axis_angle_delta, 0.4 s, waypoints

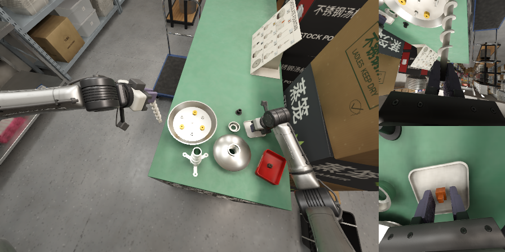R 560 -332 29, 18 3 -98, 20 -98 0, 30. L 523 157 312, 56 -43 -71, 60 80 0, 10. Base. Camera 221 4 716, 43 3 -90, 6 -100 0

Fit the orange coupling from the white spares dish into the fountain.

right position: 0.0 0.0 -0.6; rotation: -0.01 0.31 -0.95 0.6
left position: 0.0 0.0 0.0; rotation: -0.05 1.00 -0.06 0.4; gripper: 0.0
base: 0.0 0.0 0.0
